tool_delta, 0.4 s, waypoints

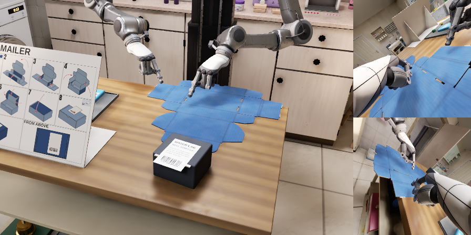R -100 581 1270, 12 97 -20, 56 -23 -80, 0, tips 28 88 97, 30 117 133, 5 44 70, -10 43 72. L 103 583 1160, -15 97 -18, 61 24 75, 0, tips 28 -89 97, 26 -117 133, 5 -44 70, -11 -43 71. Base. Camera 1410, 1 51 86, 100 -1 0

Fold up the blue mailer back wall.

R429533520488479455500t500503497i500497501m501499500r500499500 L501598480500497492500t501498497i499502501m500500500r500500500 B500500500
